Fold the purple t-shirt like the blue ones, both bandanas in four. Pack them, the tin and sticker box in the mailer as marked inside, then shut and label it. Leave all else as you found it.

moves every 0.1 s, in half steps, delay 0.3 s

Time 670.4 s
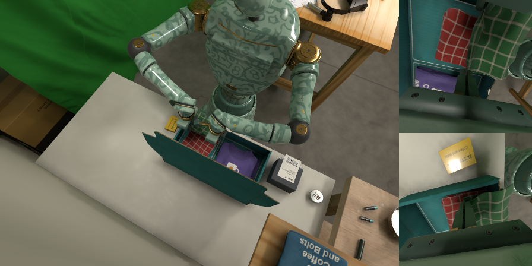C567 R492752360505600498547499588003e442680415 L519752346495600503547500588003e594694332

R484516474 L487516471
R485520478 L488520475
R488526483 L492526482
R491532489 L495532487
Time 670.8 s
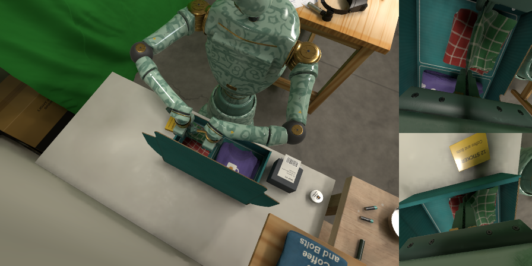C567 R489755353505600498547499588003e444684412 L515755339495600503547500588003e591697333

R494532492 L496532490
R494530494 L498530490
R496522496 L500524494
R497514497 L500516497
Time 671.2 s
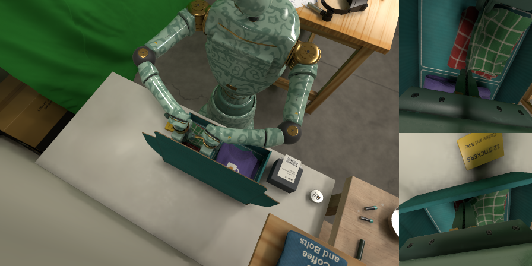C567 R486762349505600498547499588003e447689411 L513762335495600503547500588003e589702335

hold
L501502499
hold
hold
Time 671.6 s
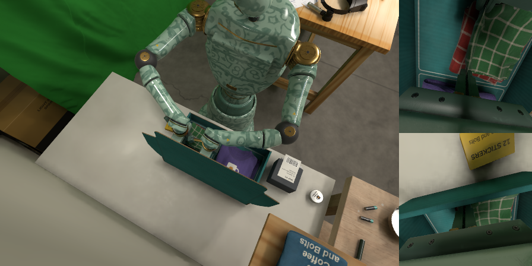C567 R486766348505600498547500588003e448692410 L513766334495600503547500588003e588704335

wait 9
R497500500500500503510 L501498499499500499510
R496500499500500503512 L500498497499502499512
R499498499 L500498497
R500498497500500500508 L497498497500500500507
R500498497 L497498497
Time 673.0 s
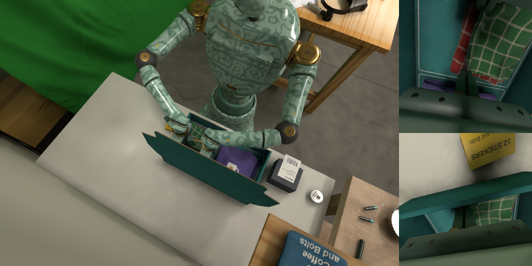C567 R486766348505600498547500588013e448692410 L513767334495600502547500588003e588704335

R498498496 L498498496
R497498492 L497496492
R494496489500500500503 L494494489500500500504
R491490483 L491490483
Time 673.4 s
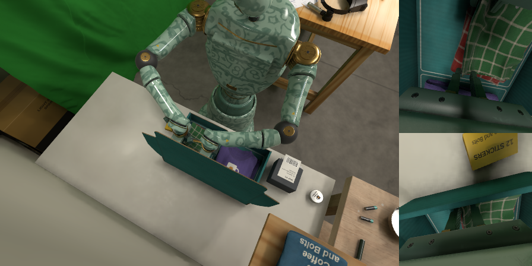C567 R485766347504600498547500588023e448692410 L512766333496600502548500588022e587704336

R490484479 L488486480
R491478483 L490478485
R493470490 L494470489
R497464494 L497464494
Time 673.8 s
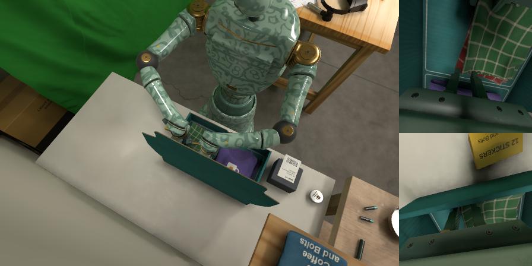C567 R484765345504600498547500588026e449692408 L511765330496600502548500588026e586703336

R499464499499500501504 L500464497500500500503
R499466501 L503464500
R499466504 L504466501
R502466507 L506466506
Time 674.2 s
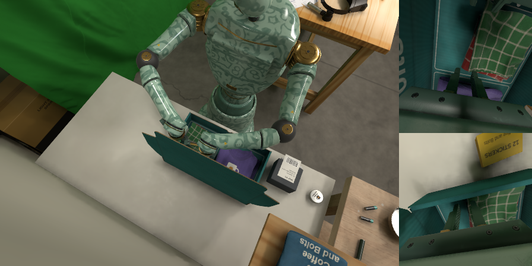C567 R482759342504600498547500588026e450689407 L509759327496600502548500588026e584700336

R504466510 L506466508
R505468513 L509466511
R505468515501500499503 L510468512500500500503
R505470518 L512468514
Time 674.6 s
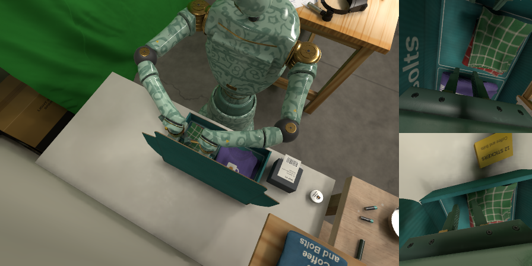C567 R482751343504600497547501588030e448683409 L510751328496600502548500588029e585695334

R508472518 L513470515
R507480515 L510478512
R503486511 L507486510
R502492507 L504494507
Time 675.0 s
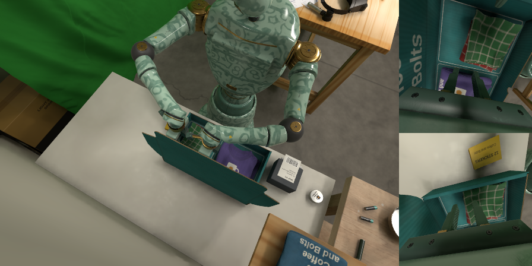C567 R483745346504600497547500588033e446680410 L512745330495600502548500588032e587691333

hold
L500498500
hold
R501498501500502500500 L501498501
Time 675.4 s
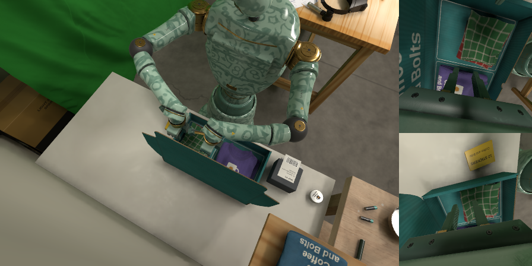C567 R484742348504600498547500588033e445678412 L514742332496600502548500588032e589689332

R500496503499504501500 L513494498500496500500
R497494506499508501504 L527488495500492500505
R496490510499512501500 L545484490497488500500
R493486513499518501503 L559480487497482500503
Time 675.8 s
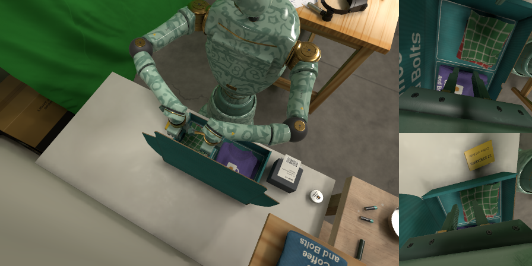C567 R484742348504600498548500588033e445677412 L514741332496600502547500588032e590689332

R492486514499520501500 L568478484499480501500
R493488516499522501503 L572478483499480501503
R493488516499522501500 L572480483497478500500
R490488516497522503504 L572482483499478499504
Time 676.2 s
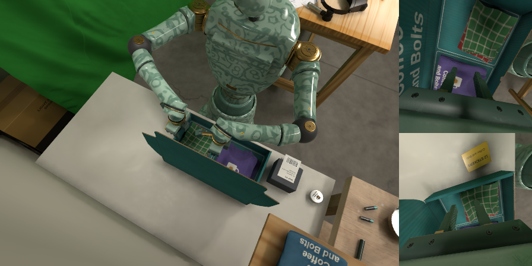C567 R482739350503600496557502582040e443675414 L525738329495600500537502593040e603685330

R490490516496520502500 L570484481499478499500
R490492516497520500503 L572486480497478500503
R492494517499522501500 L572488480497478500500
R493494516499522501503 L569490480497480500503
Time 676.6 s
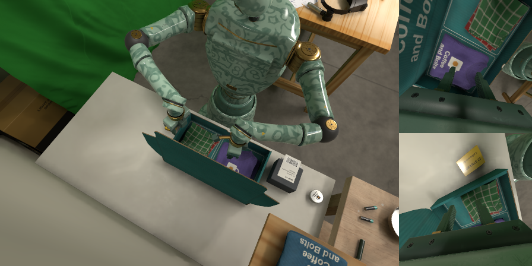C567 R481737354500600494570504571047e441671418 L540734325494600498521503598047e618682330

R493494516499522501500 L570490479499480499500
R492496517499522501504 L570492479500478500504
R490496516499520501500 L569494477499478501500
R490498516499520501503e495480514 L569494477497478500503
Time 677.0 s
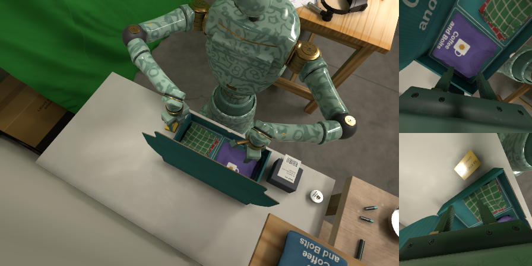C567 R479736356499600492580506560053e439670420 L554732321494600495507506600053e630681332

R492498517497522503500e496480513 L569496477497478500500
R492498517497522503503e495492511 L569498477497478500503
R493498516497524500500e492496514 L569498474499476501500
R490500516496526499503e491492519 L569500474497474503500
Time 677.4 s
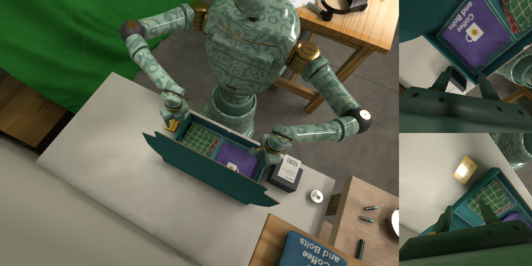C567 R477736360497600491588507546060e438666423 L570730316494600493490507599060e643680338

R492502517494526497500 L569504474499474504500
R491504519494526497500 L569506474499472504505
R491506519496528499500 L570508473499472504500
R489508517496528499505 L569510474499472504503
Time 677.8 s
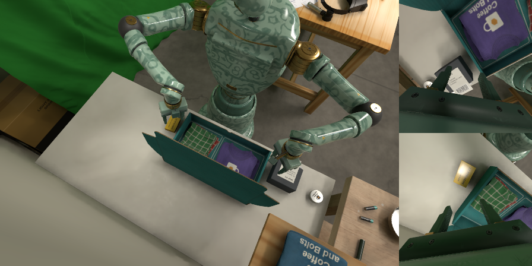C567 R475735363494599489595509528066e436665426 L585730310494599490472508596063e655680345

R489510517494528497500 L572512474497472506500
R491510519494528497503 L570514473497472506503
R491512519496528499500 L567516473499472504500
R492514517496526499503 L567518473499472504503
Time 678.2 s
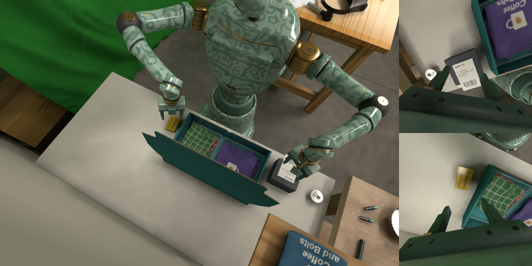C567 R472737367493599486600507505071e433664432 L602733303492599488449507586071e666682354

R492516517494526497500 L566518472499472504500
R492518517494528497500 L566518472497472506500
R492518514494528497500 L563522472497472506500
R496520513496528499505 L560524472499474504505
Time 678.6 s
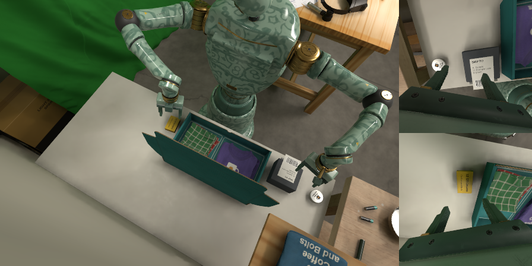C567 R470740371492598484599506486077e432665434 L615736297491599486434505575077e670682359

R497524511496526499500 L555528472499476504500
R497526509497520497500 L549528475499478504500
R499526507497516497500 L536526482500484503500
R500522506499510499500 L524520490501490501500
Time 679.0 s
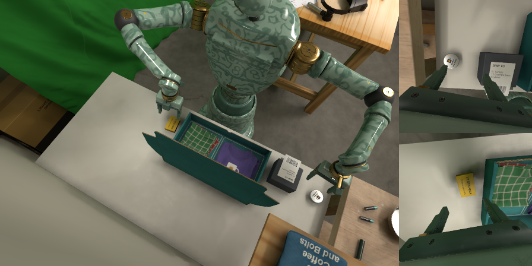C567 R469744374490598482593503464082e431666437 L629741291491598483419503559082e672682362

L511510494500494500500
R500502500500502500500
L499498501
hold
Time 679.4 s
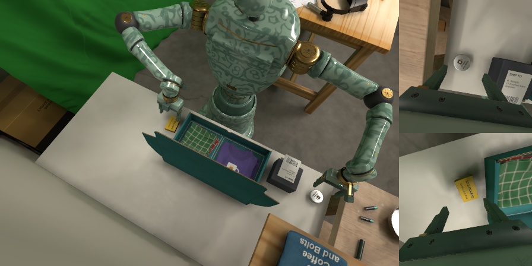C567 R469750375490598482588501453082e430670437 L638747286490598482412500548082e672683362

hold
R501502501500498500500 L500504500
R503506500500496500500 L500508500
R504506498500496500495 L501510499500500500497
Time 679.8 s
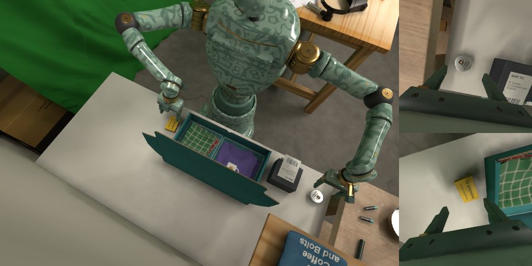C567 R469750375489598482588501452082e430670436 L638747286491598482412501547082e672683362

R503506500500496500500 L501510499500500500497
R503506500 L500510500499500499500
R503508500500498500500 L500510500
R503508500500496500500 L501510499
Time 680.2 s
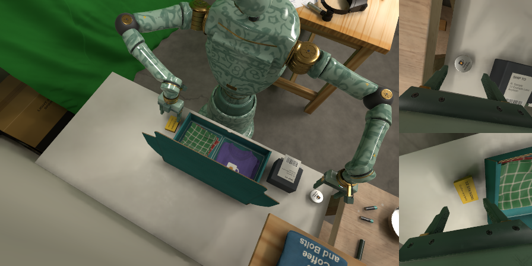C567 R469752375490598482589501455077e430671436 L638750286491598482412500547079e671683362

R503508500501496501500 L501510499
R503506500501496501500 L500510500
R503506500 L500510500499500499500
R503506500500496500495 L501510499
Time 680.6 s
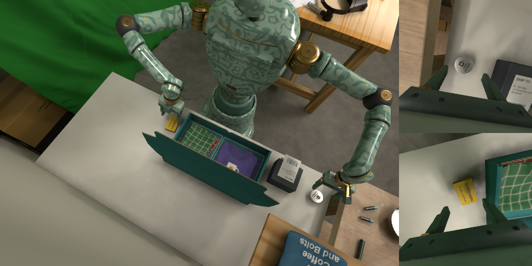C567 R470754375490598482590501457077e430672435 L638752285491598481412501547079e671684361

R501508501 L500510497
R501508501500496500500 L499510499
R500508500 L500510500
R501508499500498500500 L500508500499500499500
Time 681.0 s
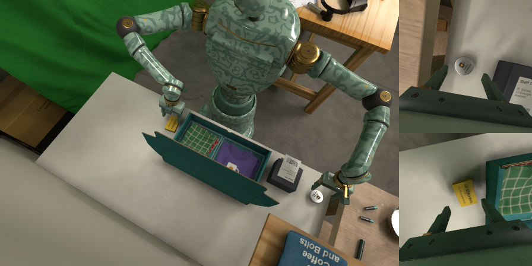C567 R470755375490598482591502459072e431672434 L638754285492598481412502547079e671684361

R503508500500496500500 L499508499
R501508501 L499510499
R501508501499498501500 L500510500
R500508500500496503500 L501510499
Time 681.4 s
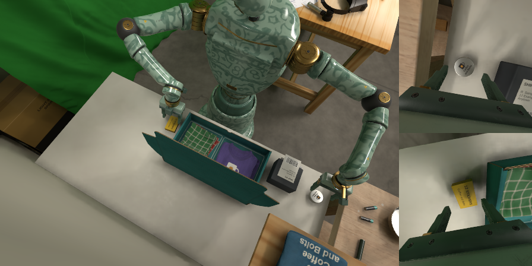C567 R471757374491598482592502461072e431674434 L638757284492598480412503547079e670685360

R500508500 L501510499
R500510500 L500510500
R501510501 L500510500
R501508501 L500510500
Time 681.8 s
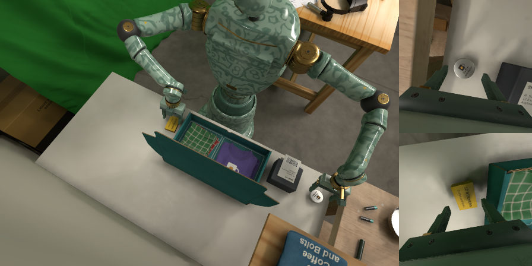C567 R471759374490598482593503464072e431675433 L638759284492598480412503547079e670685359

R500508500 L500510500
R500508500 L500510500
R500510500 L499510499
R500510500 L499510499499500499497
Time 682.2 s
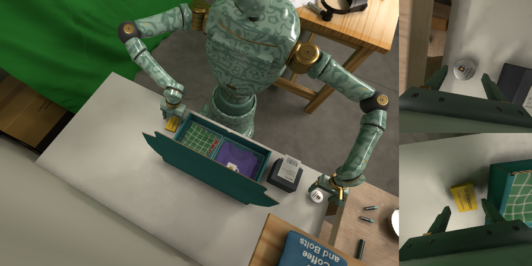C567 R471762374490598482593503464072e431677432 L638762284492598480412503547079e669686359

R500508500 L501510499
R500508500 L500510500
R500510500 L500510500
R500510500 L500510500
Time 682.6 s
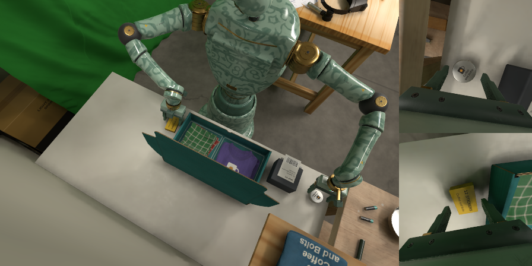C567 R471764374490598482593503464072e431678432 L638765283493598480412504547076e668687358

R500510500 L500510500
R500510500 L500510500
R499510499 L499510499
R499510499 L499508499
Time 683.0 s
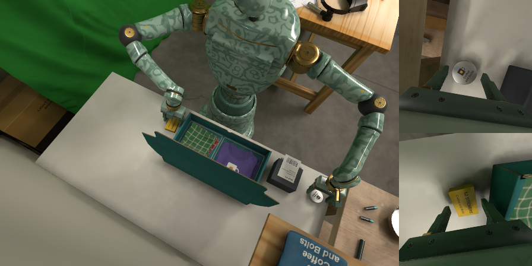C567 R471766374490598482593503464072e432680431 L638767283493598480412504547076e668687357

R500510500 L500510500
R500510500 L500510500
R500510500 L500510500
R500506500 L500506500
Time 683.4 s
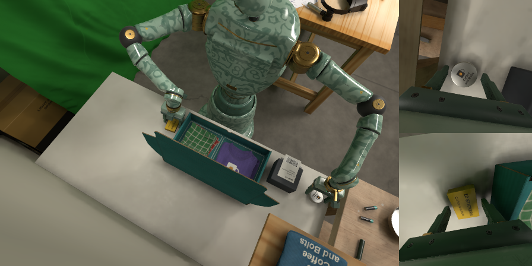C567 R470769373490598482593503464072e432681431 L637769283493598480412504547076e667688357

hold
hold
R500500500500500500497 L501498501500500500497
R500500500500500500496 L501500501500500500496
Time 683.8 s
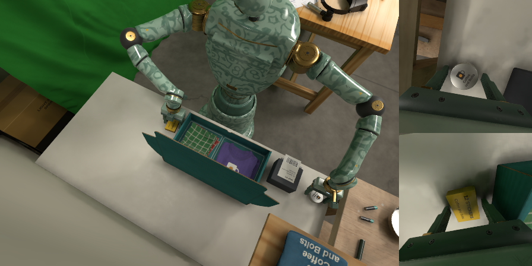C567 R470770373490598482593503464072e432682430 L637771283493598480412504547076e666689356

R500498500500500500497 L500500500500500500497
hold
R501498501500500500497 L500498500500500500497
hold
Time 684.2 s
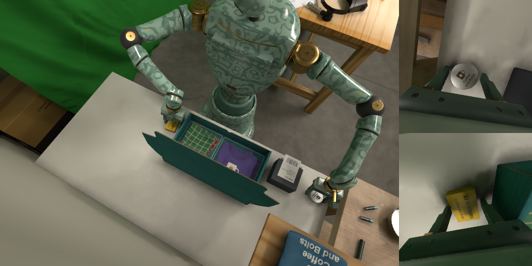C567 R470770373490598482593503464066e432683430 L637771283493598480412504547070e667689356

R500500500500500500497 L499498501500500500497
hold
R499500501499500499497 L501498501500500500497
hold
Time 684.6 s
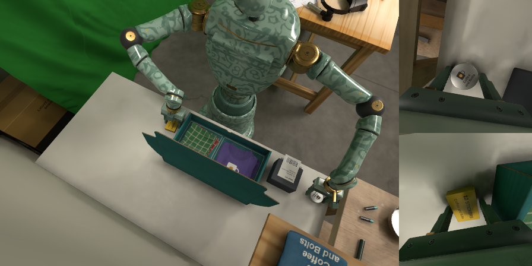C567 R470770373490598482593503464060e432682430 L637771283493598480412503547064e666689356

R501498501500500500497 L500500500500500500497
L500500500
R500500500500500500497
hold
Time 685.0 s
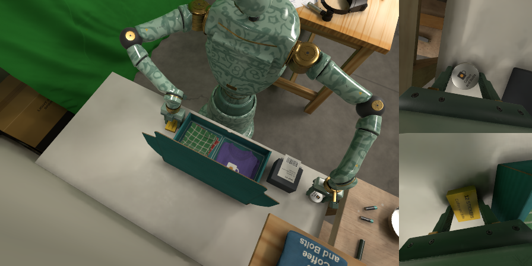C567 R470770373490598481593502464055e432683431 L637771283493598480412503547059e666689356

hold
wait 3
R501492501 L500486503
R500482503 L500468503
R499470501 L499446501
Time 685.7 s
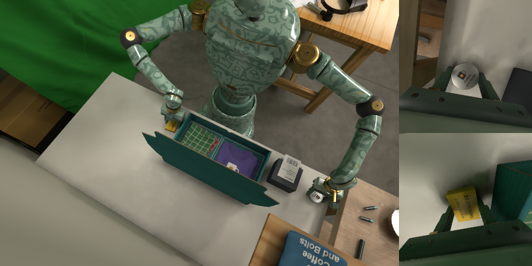C567 R470770373491598481593502464054e432683431 L637771283493598480412503547059e666689356

R499460501501500501500 L497432503
R499454501e500464503 L492424506
R496452502 L486422509
R494452500500502500500 L471426513
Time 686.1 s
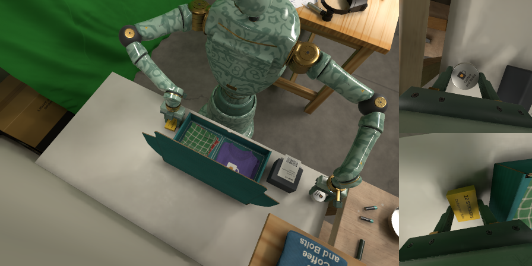C567 R470766373490598481593502464054e431680431 L637762283493598480412504547059e668687358

R494454500 L457436519
R494464500 L448460522
R494474500500502500500 L443484525501498501500
R494480500 L436494530
